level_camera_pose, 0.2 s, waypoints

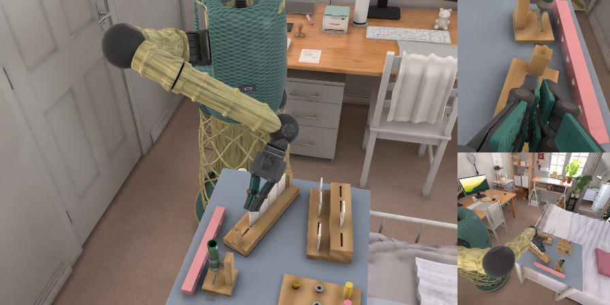R 25 889 821, -40 74 -54, -80 0 59, 3. Camera 1839, -3 64 76, 100 5 0
R506722455460574446420500559003

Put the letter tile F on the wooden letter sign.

R506726455460574446419499559000
